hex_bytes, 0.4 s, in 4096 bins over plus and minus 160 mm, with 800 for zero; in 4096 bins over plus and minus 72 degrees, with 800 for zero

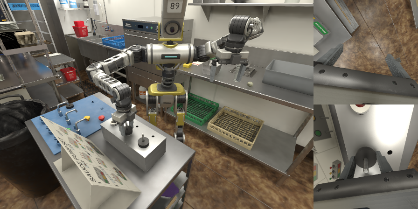R -143 511 548, 0 100 0, 52 0 85, 51. L 302 273 618, 0 100 0, 100 0 5, 110. Base. Camera 646, 0 55 83, 100 0 0

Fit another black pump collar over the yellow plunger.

7FF7FD7F67FF800771671800800800800800800000800800800
